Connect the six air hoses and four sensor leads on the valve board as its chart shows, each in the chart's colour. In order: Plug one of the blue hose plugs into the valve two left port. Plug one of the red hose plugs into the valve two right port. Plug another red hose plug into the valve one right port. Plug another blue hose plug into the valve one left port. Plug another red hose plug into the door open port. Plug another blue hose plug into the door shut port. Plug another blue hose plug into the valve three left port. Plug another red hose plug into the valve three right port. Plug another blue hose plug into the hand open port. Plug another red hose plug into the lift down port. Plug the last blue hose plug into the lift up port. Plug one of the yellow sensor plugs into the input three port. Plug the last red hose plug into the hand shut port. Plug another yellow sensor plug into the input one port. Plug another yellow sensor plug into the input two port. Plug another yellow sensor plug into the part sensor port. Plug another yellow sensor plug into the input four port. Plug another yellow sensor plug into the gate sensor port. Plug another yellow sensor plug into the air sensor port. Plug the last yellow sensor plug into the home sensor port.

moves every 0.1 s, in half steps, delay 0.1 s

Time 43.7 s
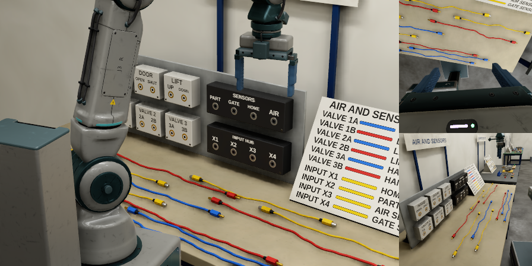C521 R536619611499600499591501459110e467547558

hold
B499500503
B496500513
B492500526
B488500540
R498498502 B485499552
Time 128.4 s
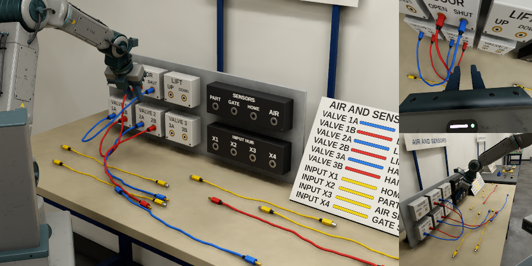C521 R449664733517585549595499469022e398576637

R487546426498460500500
R487552426496460499500
R490556424498458500500
R487558417498458500500
R486558411498460500500
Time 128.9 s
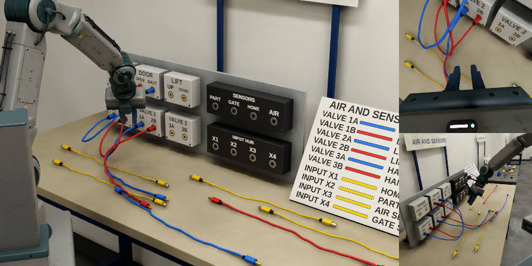C521 R445676714498586552600499505022e406573626

R485560409498460500500
R486560403498460500500
R486560403496462499500
R488562412496466499500
R489560428498472500500
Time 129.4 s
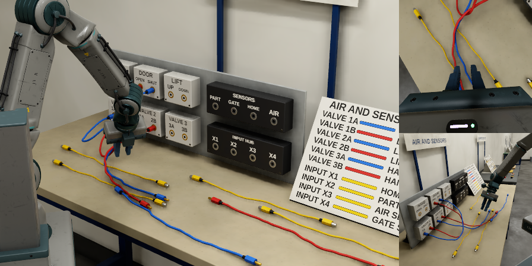C521 R442691689481586547592499539022e413573622

R493552447498480500500
R495536466498486500500e521512515
R497518485
R498506498
R500500500
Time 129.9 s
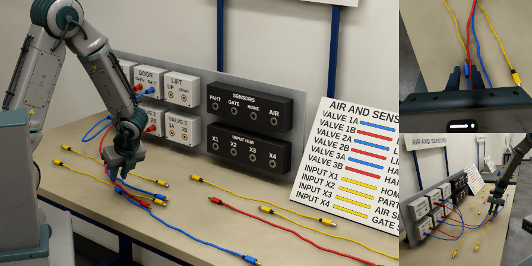C521 R440702677473587542584499554022e420576624

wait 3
R502500500
hold
hold
R502518500500498502500
R502536500
R500538500500498502500
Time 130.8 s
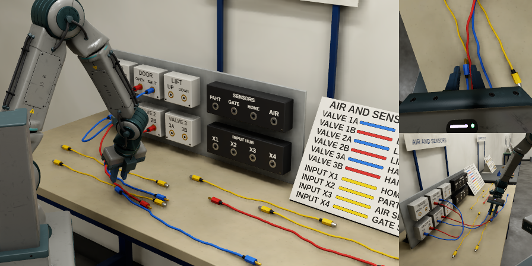C521 R440704677473587542584500555022e421577625

R495526497500498500500
R490512492
R486504491
R484500488
R484500488
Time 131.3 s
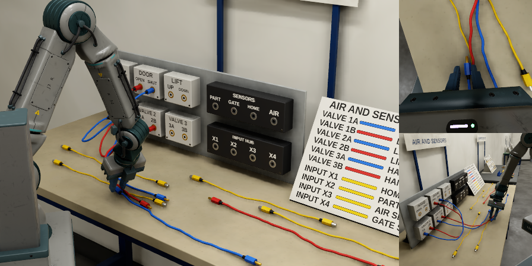C521 R439710676472586542583500556022e426579628

hold
hold
hold
R500506500500496500500
R500510500500492500500
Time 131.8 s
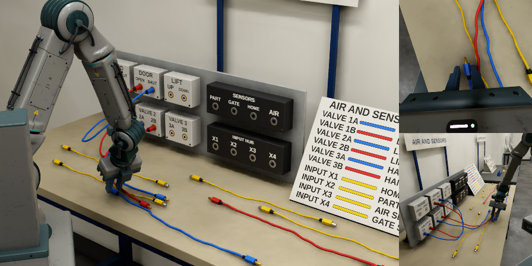C521 R437710675472586542583500556022e425579627

R502512500500490500500
R502510502500492500500
R502510500500492500500
R502508500500492500500
R502504500
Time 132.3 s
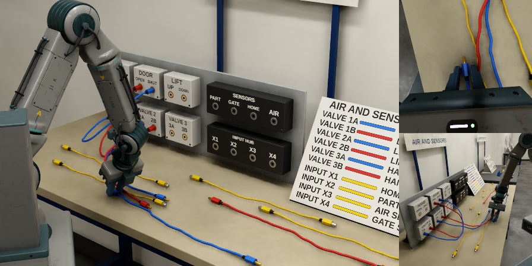C521 R437713675468586539578500562022e428581629

hold
hold
R502504500498500498478
hold
hold
hold
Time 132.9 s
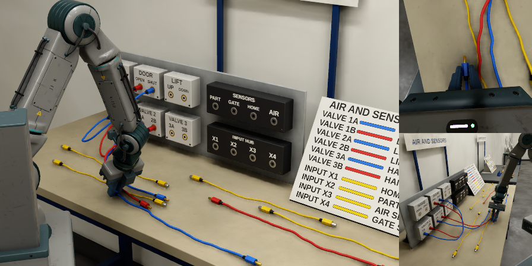C521 R437713674468587538577501564014e428581630

hold
hold
R501476504502504500500
R501448504502510500500
R499432506500520500500
R497436514500528500500
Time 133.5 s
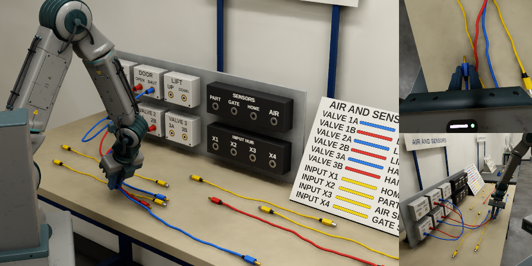C521 R437706675470587540580500560014e424578627

R497444534500534500500
R499452553500538500500
R505456564502540500500
R512456566502540500500
R519456565502538500500
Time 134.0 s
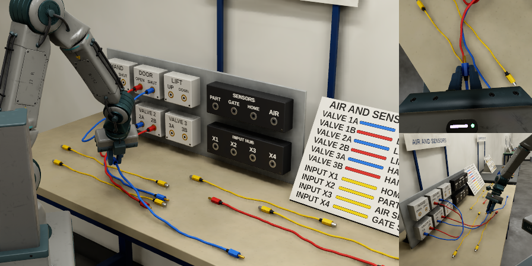C521 R437692687485587548595500530014e410572620

R525458567500538500500
R528468567500540500500
R532478568502540498500
R534492571502540498500
R536502571500540500500
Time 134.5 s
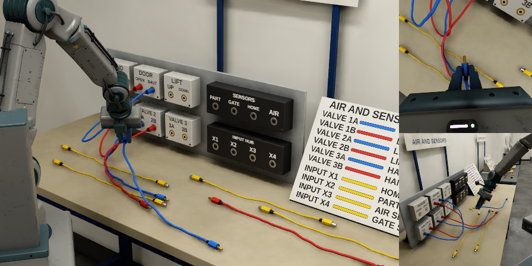C521 R445684704502587550600500495014e406572623

R536512571500540500500
R537516567502540500500
R537520565502540500500
R539524564502538498500
R537526557500536498500
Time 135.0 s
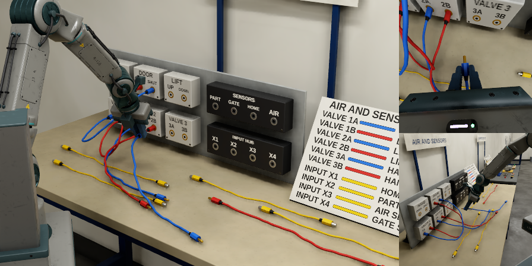C521 R455688722519587546592501460014e404578640

R535524548500532500500
R532524542500530500500
R530526539500526500500
R529526537500516498500
R526524532
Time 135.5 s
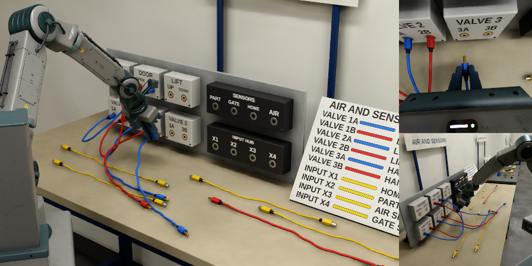C521 R463695735531587538578500437014e397590660

R519514518502502500500
hold
R500498500
hold
hold
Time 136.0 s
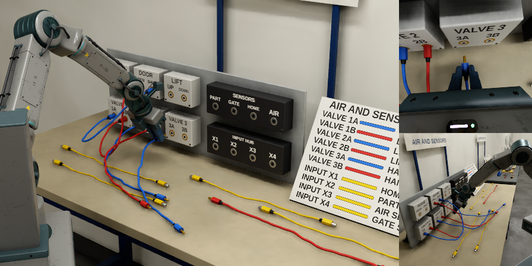C521 R466698738532587539577500436014e398594665

hold
hold
R507500508498500502500
R513500517495500503500
R516502520495500503500
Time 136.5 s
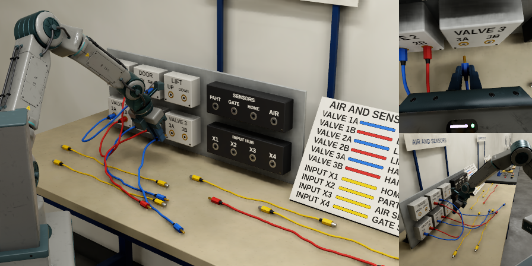C521 R467698739531587538577500436014e398595665

R516502520
R515498517
R513500515
R513500515
R513500515
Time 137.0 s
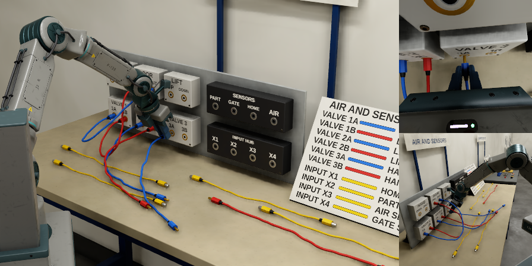C521 R471698744530588536577500436014e400599669

R513500517
R516500520
R516500520
R517500524
R518500522
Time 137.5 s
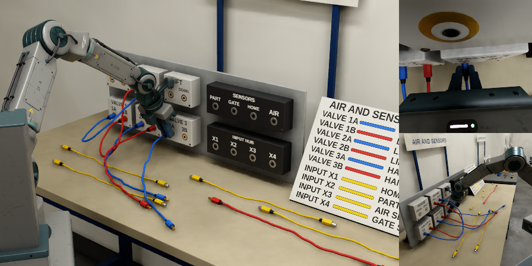C521 R474698746529589535577500436014e402603672

R513500515
R508500510
R503500503
R502500500
R500498498
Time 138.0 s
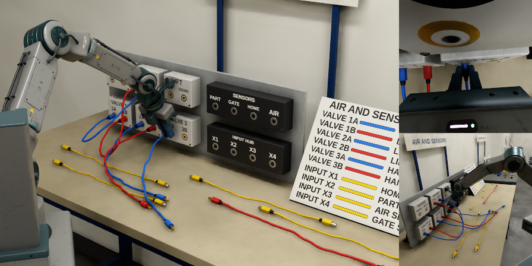C521 R474698746530589536577500436014e402603672

R500498498
hold
R498498500
hold
R498498500500500500511
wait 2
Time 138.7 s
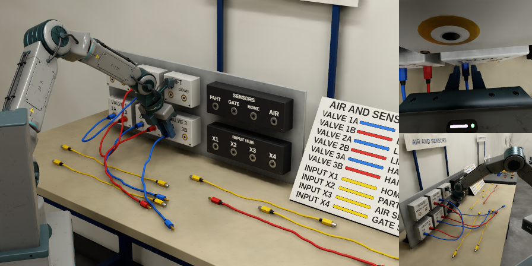C521 R474698746530588536577500436025e402602671

hold
R498498498
R487482485
R478462471500498498500
R479450457500490498500
R489452446500482500500
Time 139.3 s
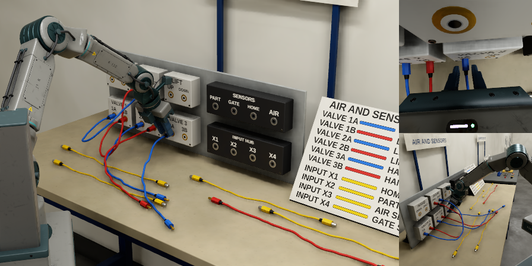C521 R471694743530588536577500436025e400598668

R508458436500472502500e534444429
R521462431500464500500
R534470428500462500500
R540476427500462500500
R540484427500462500500
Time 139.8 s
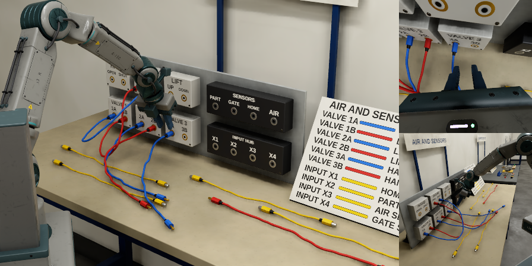C521 R473683727520588544591500459025e409584649

R538492426500460500500
R540500427500460500500
R543508425500462500500
R542516427500462500500
R540522427500460502500
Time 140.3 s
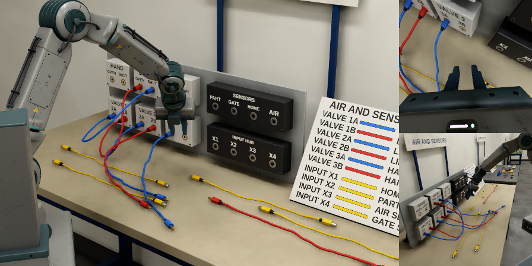C521 R484682707504587549600500493025e423581636

R540526427498460502500e552520489
R540524427500462500500
R538526426500462500500
R541524425500462500500
R540524427500460500500
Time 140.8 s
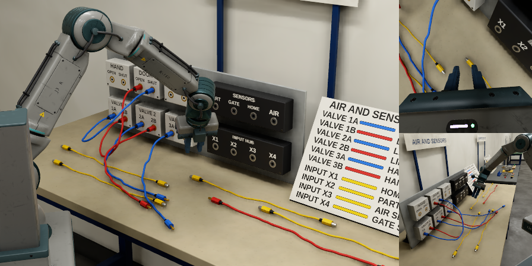C521 R494688688486587547596500528025e437586631

R540524429500460500500
R538528428500462500500
R537534430500464500500
R531538439500466500500
R527538451500470500500
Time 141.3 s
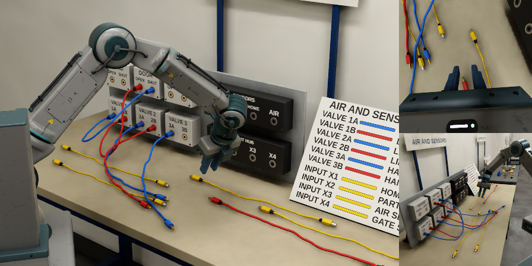C521 R505695669471587540580500560025e451595626

R520534465500476500500
R513528476500482500500
R506516489
R501506496498498500500
hold
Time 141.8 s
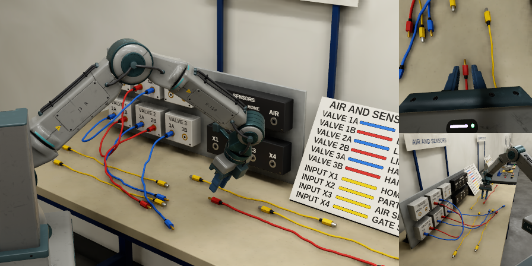C521 R510702660463586534567500574025e460603624

R500500502500500500500
R500502500
R500518498
R500534498
R500538500
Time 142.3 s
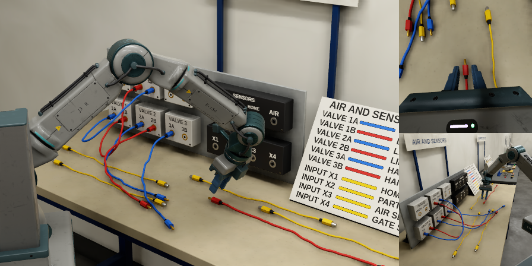C521 R510704660463587534567500574025e460604625

R500532500
R498526498
R500522498
R500514500
hold
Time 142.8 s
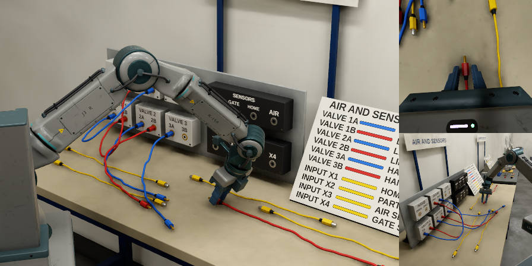C521 R510712660463587534567500574025e463608625

hold
R500502500500500500475
hold
hold
R500500502
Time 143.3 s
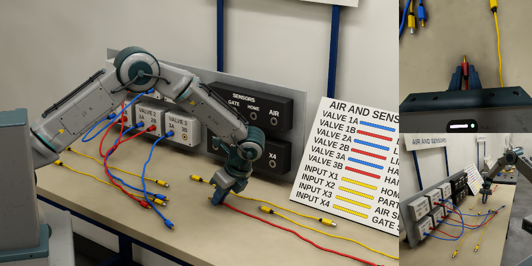C521 R510713660463587534567500574014e463608625

hold
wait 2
R498470502500504500500
R494440507500510500500e471464502
R482426525500520500500
R470434547500528500500
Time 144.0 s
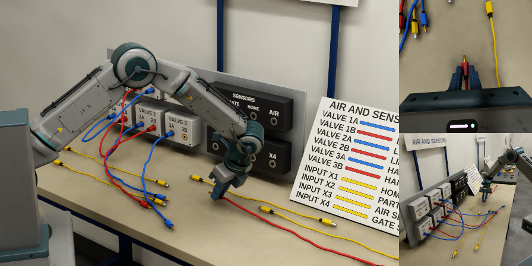C521 R509707661464587535570500572013e460604625

R458450563500534500500
R450468573502538500500
R447482577502540500500
R450488573500540500500
R452490570500538500500
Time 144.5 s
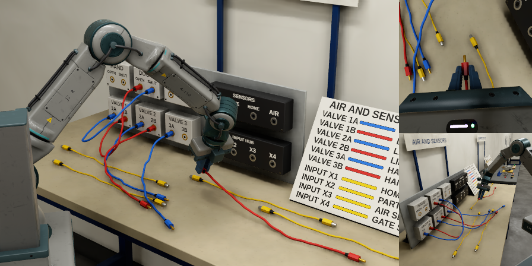C521 R498695677477586544588500547013e446591628

R455490566500538500500
R458492563500540500500
R459492559502540500500
R461492557502540500500
R463492558500538500500
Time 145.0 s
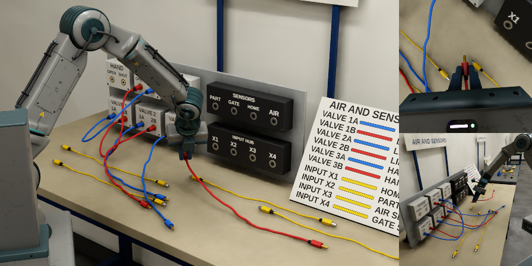C521 R486693694494587550599500512013e433584632

R461490557500538500500
R462492553500538500500
R467492550500540500500
R469496551500540500500
R472498553502538498500
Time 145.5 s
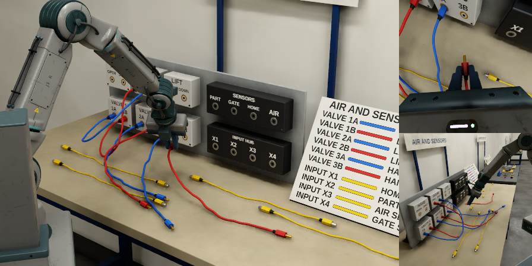C521 R477691708511587549597500477013e420581638

R480502553500538498500
R492508547500536500500
R497512542500532500500
R507514536502528500500
R511514533502526500500
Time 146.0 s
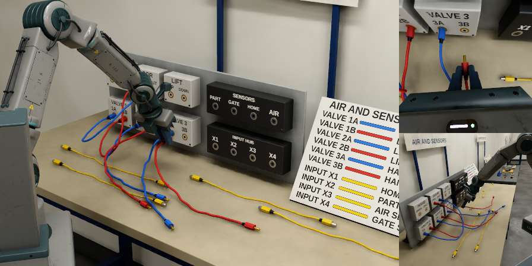C521 R473693721527587542584500446013e408585651

R517520534500516500500
R519522535
R516516522500502500500
hold
hold
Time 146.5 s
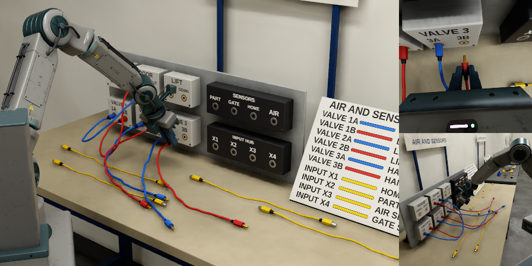C521 R477698729531587538577500436014e405593662

hold
hold
R507500508
R514500513
R517502518
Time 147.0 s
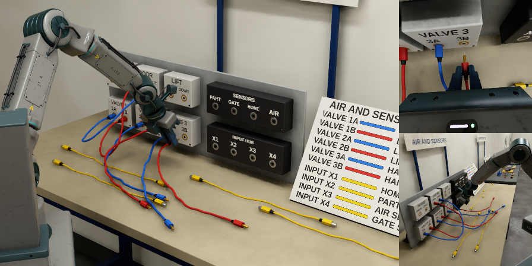C521 R477698730532587539577501436014e405593662

R515502517
R515498517
R515500517
R513500515
R513498515500500498500
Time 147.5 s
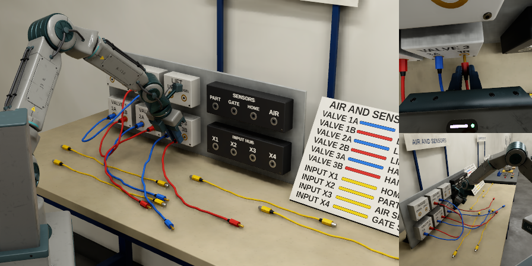C521 R481698735532587538577500436014e407597666

R515500517
R516500520
R516498520
R522500523
R518500520
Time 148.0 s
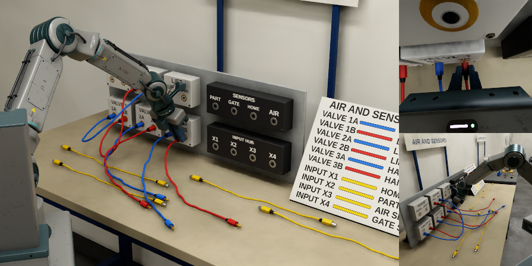C521 R483698737531587537577500436013e408600668

hold
R510500510
R505500503
R502500500
R500500498
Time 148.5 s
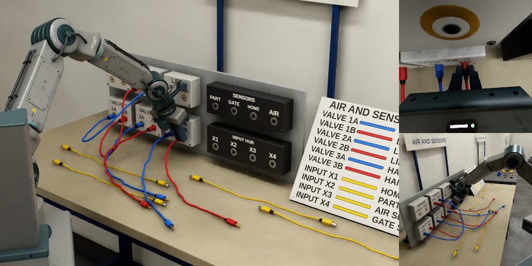C521 R484698737531587538577500436013e408600668

hold
hold
R500498500500500500511
hold
hold
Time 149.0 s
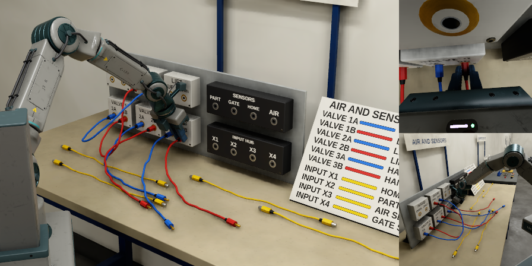C521 R484698737532587539577500436024e408599668

hold
R497498497
R487480485
R476462470500502500500e468468477
R475460462500512500500
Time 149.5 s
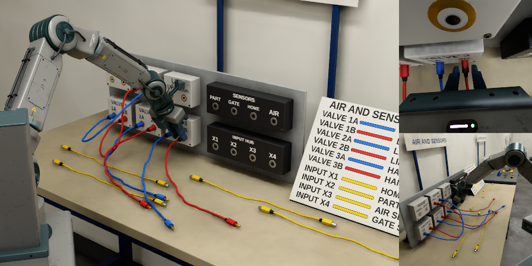C521 R482695735532586539577500436024e407598666

R481470463500522500500
R489480467500528500500
R493484466500532500500
R496490462500536500500
R499492459500538500500
